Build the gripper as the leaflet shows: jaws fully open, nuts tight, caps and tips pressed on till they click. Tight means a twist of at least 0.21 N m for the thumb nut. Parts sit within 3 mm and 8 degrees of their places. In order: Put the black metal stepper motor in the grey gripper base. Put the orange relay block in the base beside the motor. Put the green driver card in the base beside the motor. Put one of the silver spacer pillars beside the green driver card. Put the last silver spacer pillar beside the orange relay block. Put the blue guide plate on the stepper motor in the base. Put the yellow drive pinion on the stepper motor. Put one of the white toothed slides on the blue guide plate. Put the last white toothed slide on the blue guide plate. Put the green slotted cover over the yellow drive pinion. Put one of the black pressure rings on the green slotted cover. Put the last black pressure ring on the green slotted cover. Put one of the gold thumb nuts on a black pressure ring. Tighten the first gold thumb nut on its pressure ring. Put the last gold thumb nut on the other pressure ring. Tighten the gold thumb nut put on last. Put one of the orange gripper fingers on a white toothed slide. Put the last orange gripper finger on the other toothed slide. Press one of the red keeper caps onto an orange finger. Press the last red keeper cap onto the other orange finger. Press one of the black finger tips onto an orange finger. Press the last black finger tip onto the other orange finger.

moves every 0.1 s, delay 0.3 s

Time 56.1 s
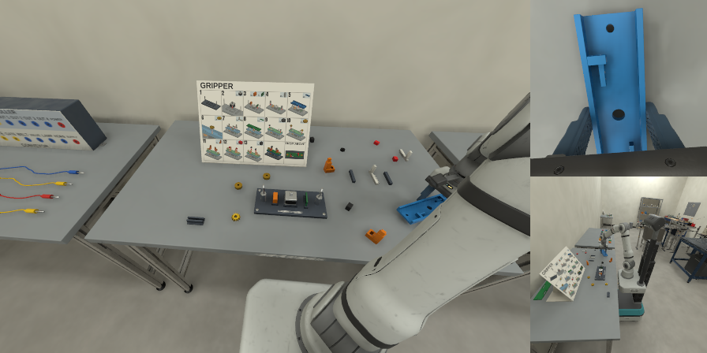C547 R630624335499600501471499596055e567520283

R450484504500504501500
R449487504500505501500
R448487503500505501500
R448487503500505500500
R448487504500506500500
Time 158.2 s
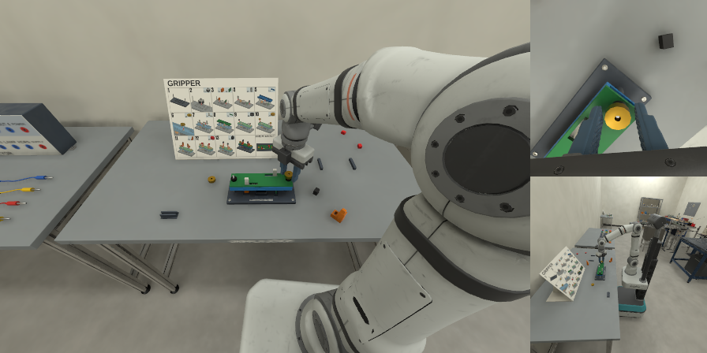C547 R522611355499600500584501446035e540515272

R499500500500440499500
R500500500500440499500
R500500500500440500500
R500500500500440500500
R500500500500440500500
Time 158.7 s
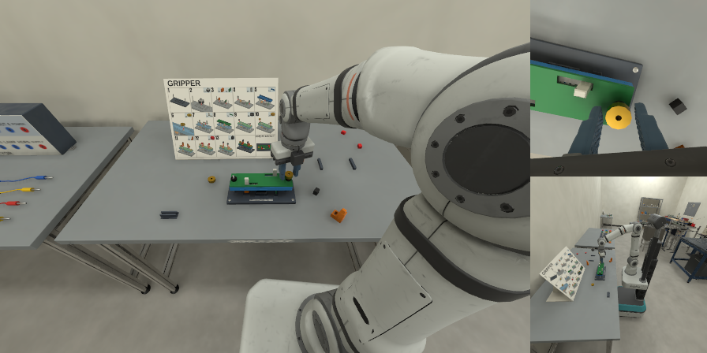C547 R522611355500600501586500552035e540515272

R500500499500440500500
R500500499500440500500
R500500499500440500500
R500499500500440500500
R500499500500440500500
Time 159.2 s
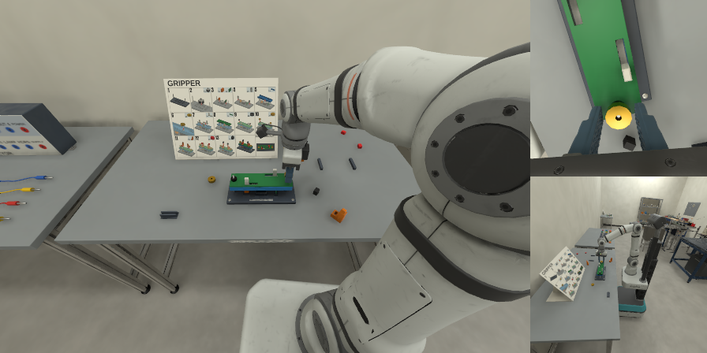C547 R522611355499600500492500600035e540515272

R500500500500440500500
R500500500500440500500
R500500500500444500500
R500500499500465500500
R500500500500487500500
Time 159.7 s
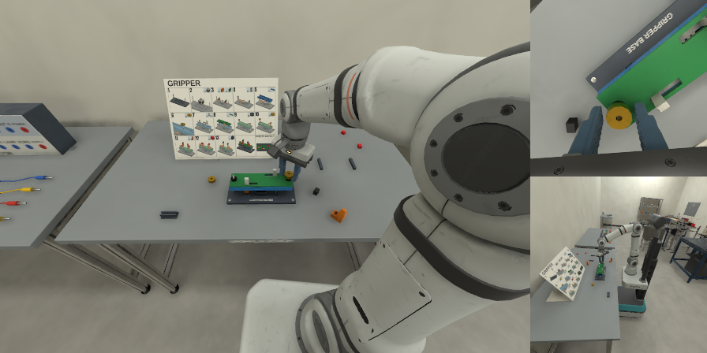C547 R522611355499600499407499537035e540515272

hold
hold
R500500500500501500480
hold
hold
hold
